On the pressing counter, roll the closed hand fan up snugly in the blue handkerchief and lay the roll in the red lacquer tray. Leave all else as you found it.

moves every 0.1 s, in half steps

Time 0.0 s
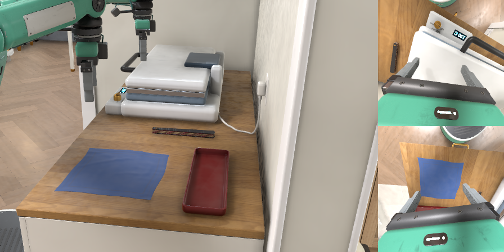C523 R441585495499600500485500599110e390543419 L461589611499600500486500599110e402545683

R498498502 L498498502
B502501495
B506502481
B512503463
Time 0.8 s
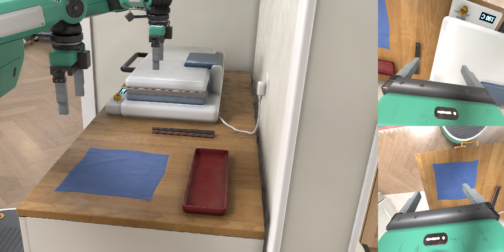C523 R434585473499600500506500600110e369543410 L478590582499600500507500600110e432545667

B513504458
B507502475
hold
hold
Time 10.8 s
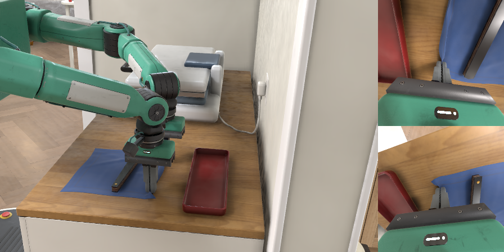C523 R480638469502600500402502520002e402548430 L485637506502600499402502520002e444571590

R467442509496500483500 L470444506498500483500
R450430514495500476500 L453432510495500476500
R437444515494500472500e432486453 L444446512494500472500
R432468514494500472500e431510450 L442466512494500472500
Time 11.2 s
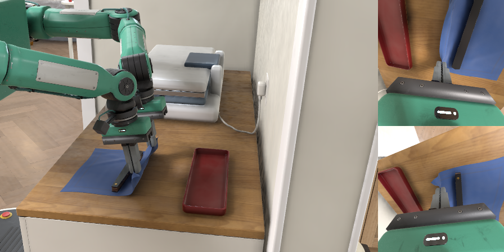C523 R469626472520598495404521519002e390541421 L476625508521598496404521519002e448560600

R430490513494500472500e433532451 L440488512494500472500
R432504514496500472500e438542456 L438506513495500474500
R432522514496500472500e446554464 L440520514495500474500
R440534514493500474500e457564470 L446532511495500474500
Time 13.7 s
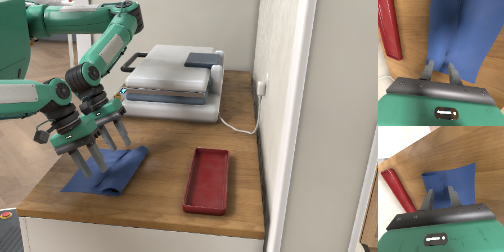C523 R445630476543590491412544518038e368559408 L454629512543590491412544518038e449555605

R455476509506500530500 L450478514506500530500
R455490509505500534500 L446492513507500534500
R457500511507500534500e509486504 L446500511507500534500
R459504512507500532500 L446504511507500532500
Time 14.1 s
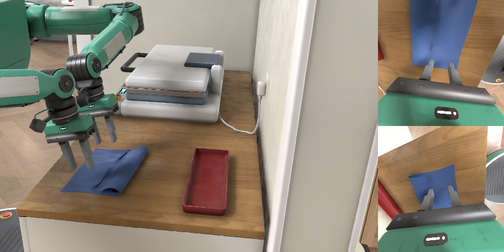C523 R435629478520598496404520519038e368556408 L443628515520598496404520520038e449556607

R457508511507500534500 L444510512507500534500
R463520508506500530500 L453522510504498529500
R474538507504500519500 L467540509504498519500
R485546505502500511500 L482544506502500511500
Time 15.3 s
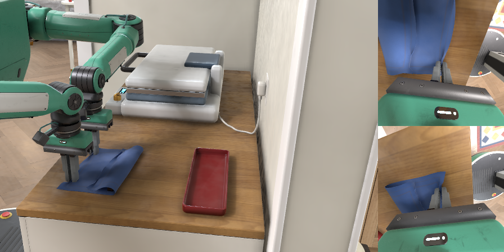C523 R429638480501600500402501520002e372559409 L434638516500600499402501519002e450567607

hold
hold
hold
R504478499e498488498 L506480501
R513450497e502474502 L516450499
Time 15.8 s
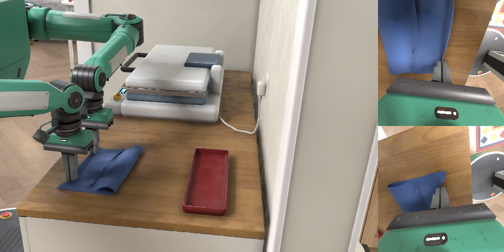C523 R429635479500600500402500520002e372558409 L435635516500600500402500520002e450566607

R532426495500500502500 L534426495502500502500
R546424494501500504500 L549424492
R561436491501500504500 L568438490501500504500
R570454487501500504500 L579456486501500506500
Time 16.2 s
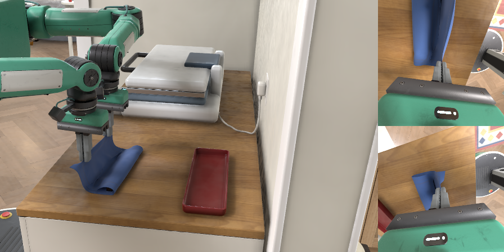C523 R441621477497600501402497520002e376552412 L448621514496600501402496520002e449559607

R579476486501500506500 L587476484501500506500
R581496485501500506500 L589496484501500504500
R581516485501500506500e556498533 L585518486501500504500
R575532485501500506500 L581534487501500506500
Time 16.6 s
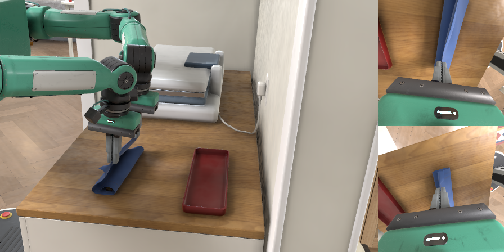C523 R459622473491600502402491519002e387551418 L467622510491600502402491520002e448561600

R566548488499500504500 L572550489501500504500
R555558491499500504500 L561560491502500502500
R541552492 L544554493
R528540496500500500500 L529538496500500500500
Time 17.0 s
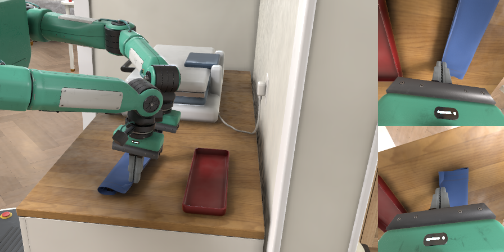C523 R470634471488599502403488519002e397555424 L479633507488599502403488519002e445568591

R513520499 L514520501
hold
hold
hold
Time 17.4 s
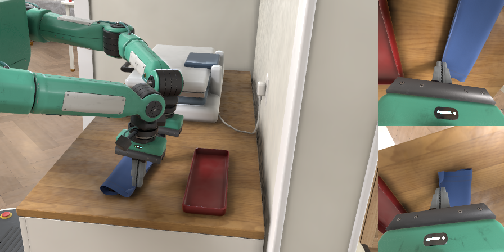C523 R471635471488599502403488519002e398557425 L481635507488599502403488520002e444570589

R498498502500500500540 L500500502500500500536
R498498502500500500540
R498498502500500500536
hold
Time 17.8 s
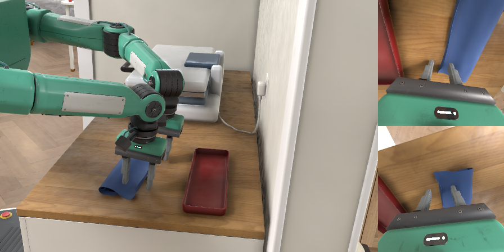C523 R471636471488599503403488519050e398557425 L481635507488599502403488519038e444570588

R500494502 L495492503
R499472504498500498500 L497470503498500498500
R498448510499500494500 L497448512499500494500
R485450530498500491500 L488442538500500492500
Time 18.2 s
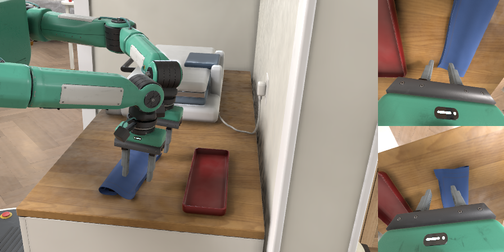C523 R471629472491600502402491520050e397555424 L480628509491600502402491520038e445567591

R474466552498502491500 L475450566498500491500
R470482565497502493500 L471462586497502493500
R467492569497500493500 L470472592497502493500
R465502568499500494500e512494511 L468476591497500493500
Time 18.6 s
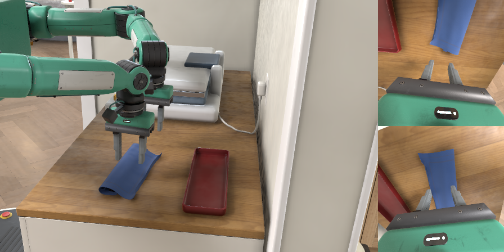C523 R464626486497600500402497520050e397552425 L475621527498600500402498521038e450560614

R466512562499502494500e515496514 L468476583499500496500
R476530544e516508512 L477482560500502498500
R488548526500500498500e513520507 L487490534500500498500
R496548509
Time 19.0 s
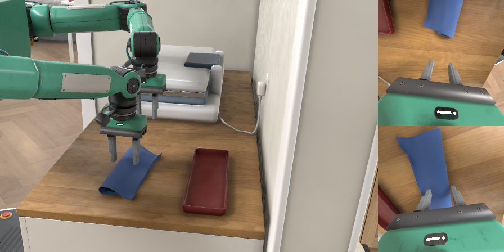C523 R460634494500600500402500521050e400553427 L471617538501600500402501521038e451557629

R497534503 L497498503
R498514502
L497498503
hold
hold
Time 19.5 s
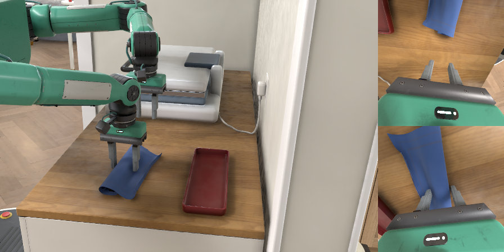C523 R460637494500600500402500521050e400555427 L471617538500600500402500521038e451557629

R500498500500500498471
hold
R498498502
hold
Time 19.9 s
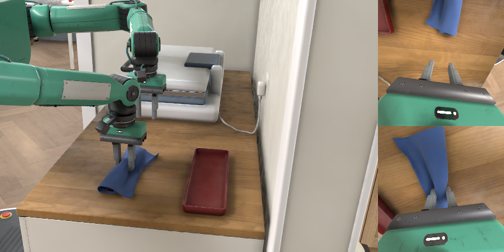C523 R460637494500600500402500521025e400555427 L471618538500600500402500521038e451557629

hold
hold
R502472502
R506444499
R523426497500498500500
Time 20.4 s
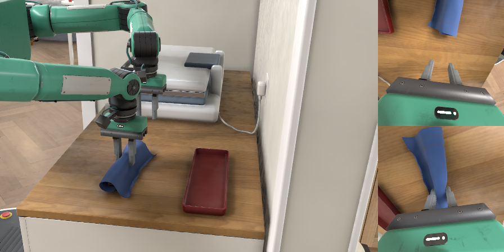C523 R461631493500600500402500521025e399553426 L471618538500600500402500521038e451557629

R545426491500496500500
R571450485498494502500
R590478481498494500500e541496539
R598494480500494500500e547504547
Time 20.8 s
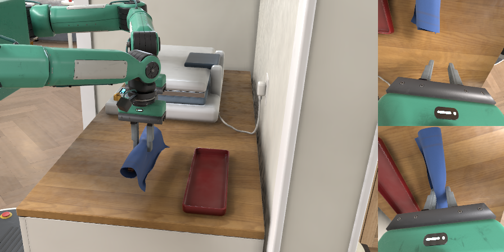C523 R476621490499600500401499517025e405550432 L471618538500600500402500521038e451557629

R597498478500492498500e549510549
R586500480498492498500
R571500485498494498500
R539500492
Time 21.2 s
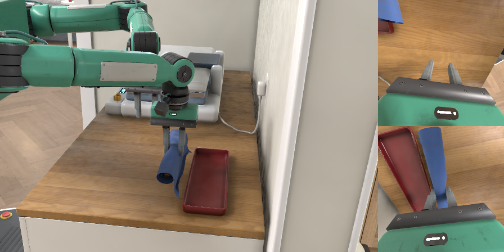C523 R495621486499600500401499512025e413552441 L471618538500600500402500521038e451556629

hold
hold
R498498502
hold
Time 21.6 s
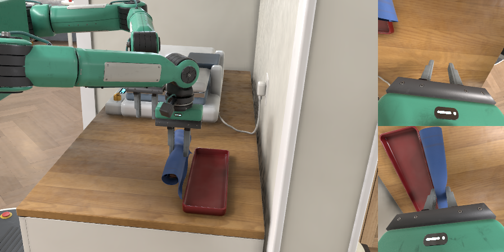C523 R496621485500600500401500512025e414552442 L471617538500600500402500521038e451556629

hold
hold
hold
hold
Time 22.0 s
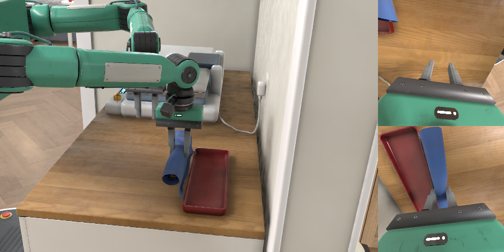C523 R497622485500600500401500512025e414552442 L471618538500600500402500521038e451556629

hold
hold
hold
hold
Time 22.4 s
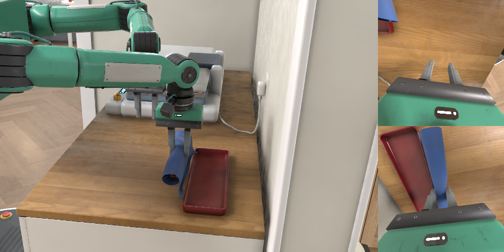C523 R497622485500600500401500512025e414552442 L471618538500600500402500521038e451556629

hold
hold
R515510499
R533522499
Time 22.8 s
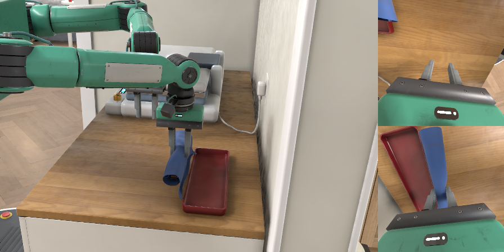C523 R498623485500600500401500512025e415553443 L471617538500600500402500521038e451556629

R547530498
R556530498
R554528495
R548526496
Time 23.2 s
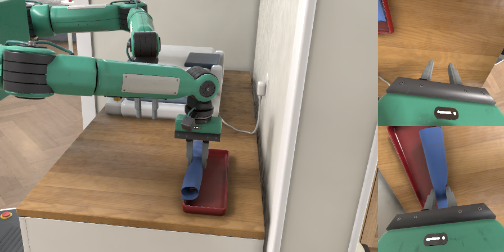C523 R509630484499600500401499512025e422559453 L471618538500600500402500521038e451556629

R531526497
R510526500
R500514500
hold
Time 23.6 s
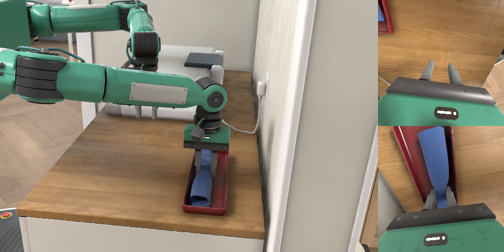C523 R514635483500600500401500512025e425563458 L471618538500600500402500521038e451556629

hold
hold
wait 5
R498498502500502500517
hold
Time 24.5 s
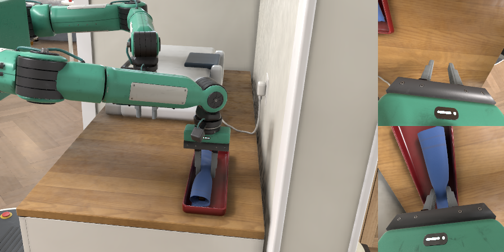C523 R514635483500600500401500512037e425563458 L471618538500600500402500521038e451556629

hold
hold
R498494502
R498474502
R495452503
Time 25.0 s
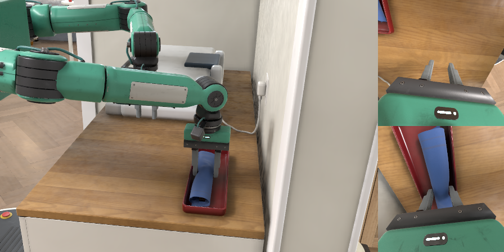C523 R514633483500600500401500512042e425562457 L471618538500600500402500521038e451556629

R485432503
R472424504
R456426505
R445436507
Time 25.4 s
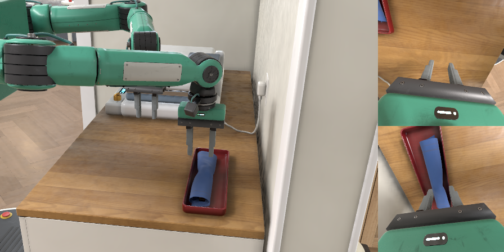C523 R509619484500600500401500512042e421553451 L471618538500600500402500521038e451556629

R447450507
R459462508
R478478506
R491492502
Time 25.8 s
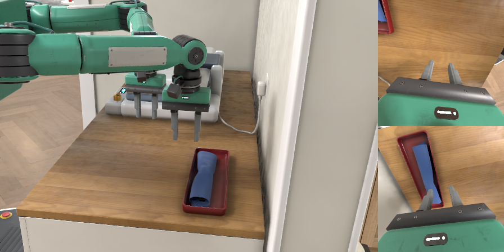C523 R500610485500600500401500513042e416548445 L471618538500600500402500521038e451556629

hold
hold
hold
hold
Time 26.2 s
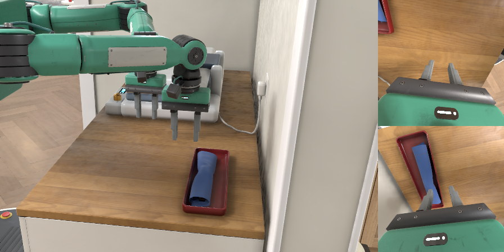C523 R500611485500600500401500512042e415548445 L471618538500600500402500521038e451557629

hold
hold
hold
hold
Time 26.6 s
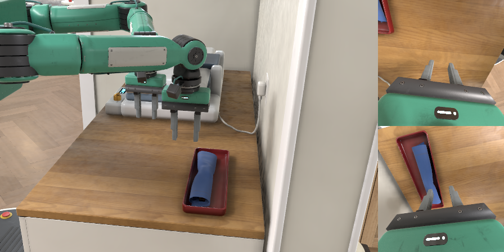C523 R500611485500600500401500512042e415548445 L471618538500600500402500521038e451556629

done
